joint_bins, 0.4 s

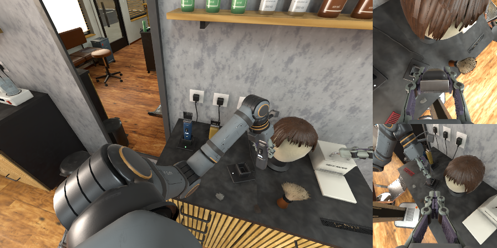R joints 74 -7 30 48 -103 112, 652 27 335, -15 74 -66, 98 3 -19, 0. L joints 28 12 98 29 -106 11, 587 211 202, 30 -28 -91, -1 -96 29, 43. Torso joints 850. Camera 105 69 710, 42 60 -68, 82 -58 0

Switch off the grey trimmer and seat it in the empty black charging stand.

128 128 127 128 128 128 0 99 139 141 123 154 54 81 128
